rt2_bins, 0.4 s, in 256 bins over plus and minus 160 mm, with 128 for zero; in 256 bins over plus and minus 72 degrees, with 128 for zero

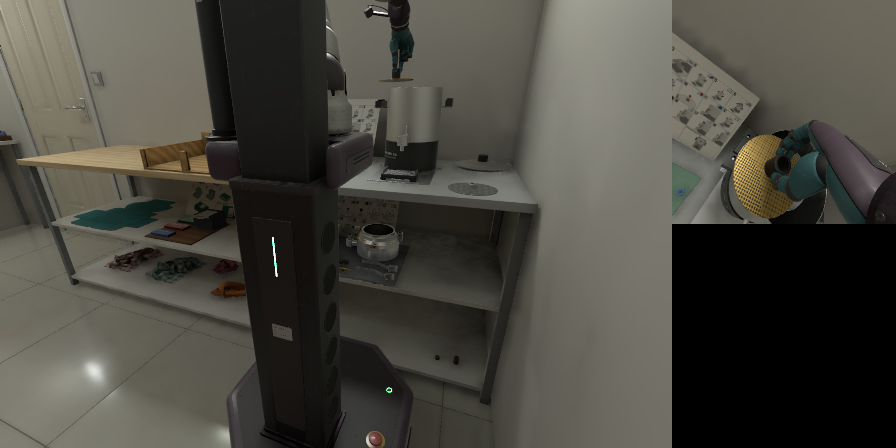R 673 -36 1143, 0 0 -100, 100 1 0, 24, tips 15 27 124, 23 65 126, 6 66 125, -10 42 56, -22 42 51. Base. Camera -594 -298 1044, 86 35 -37, 37 -93 -2

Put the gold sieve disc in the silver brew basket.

0 148 91 114 128 128 128 231 128 128 128 128 128 128 128 128 128 128 128 128 128 128 128 128 128 128
